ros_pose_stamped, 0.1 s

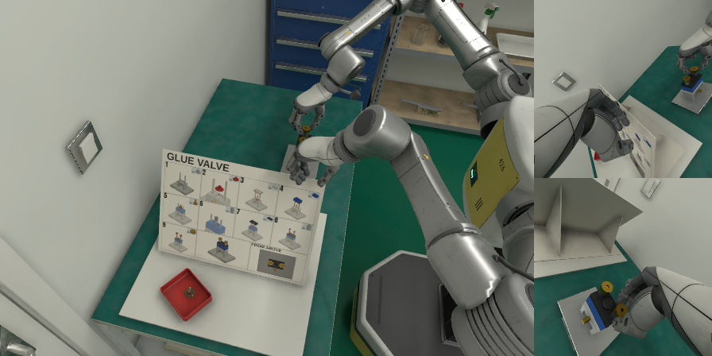R 607 -165 157, 0 0 -100, 88 48 0, 22, tips 15 31 134, 26 70 135, 7 69 135, -11 43 71. L 551 171 318, 0 0 -100, -95 30 0, 24, tips 15 -30 134, 25 -71 135, 6 -71 135, -11 -72 131. Base. Camera 537 730 963, 13 -63 -77, -97 -23 2
right_pose: {position: {x: 0.6066, y: -0.1648, z: 0.1573}, orientation: {x: 0.510, y: 0.860, z: -0.001, w: 0.000}}
right_gripper: {position: 0.0219}
right_thumb: {thumb_x: 0.0153, thumb_y: 0.0310, thumb_z: 0.1342}
right_index: {index_x: 0.0256, index_y: 0.0695, index_z: 0.1352}
right_middle: {middle_x: 0.0066, middle_y: 0.0686, middle_z: 0.1355}
right_ring: {ring_x: -0.0105, ring_y: 0.0433, ring_z: 0.0710}
left_pose: {position: {x: 0.5507, y: 0.1705, z: 0.3175}, orientation: {x: -0.590, y: 0.808, z: 0.001, w: 0.002}}
left_gripper: {position: 0.0243}
left_thumb: {thumb_x: 0.0153, thumb_y: -0.0305, thumb_z: 0.1339}
left_index: {index_x: 0.0251, index_y: -0.0708, index_z: 0.1351}
left_middle: {middle_x: 0.0063, middle_y: -0.0712, middle_z: 0.1349}
left_ring: {ring_x: -0.0112, ring_y: -0.0721, ring_z: 0.1313}
base: {forward: 0.0000, left: 0.0000, turn_left: 0.000}

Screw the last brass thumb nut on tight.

right_pose: {position: {x: 0.6059, y: -0.1650, z: 0.1575}, orientation: {x: 0.525, y: 0.851, z: -0.001, w: 0.000}}
right_gripper: {position: 0.0177}
right_thumb: {thumb_x: 0.0154, thumb_y: 0.0306, thumb_z: 0.1342}
right_index: {index_x: 0.0256, index_y: 0.0650, index_z: 0.1353}
right_middle: {middle_x: 0.0066, middle_y: 0.0651, middle_z: 0.1355}
right_ring: {ring_x: -0.0106, ring_y: 0.0434, ring_z: 0.0708}
left_pose: {position: {x: 0.5507, y: 0.1706, z: 0.3175}, orientation: {x: -0.590, y: 0.808, z: 0.001, w: 0.002}}
left_gripper: {position: 0.0241}
left_thumb: {thumb_x: 0.0156, thumb_y: -0.0304, thumb_z: 0.1339}
left_index: {index_x: 0.0250, index_y: -0.0712, index_z: 0.1351}
left_ring: {ring_x: -0.0112, ring_y: -0.0716, ring_z: 0.1312}
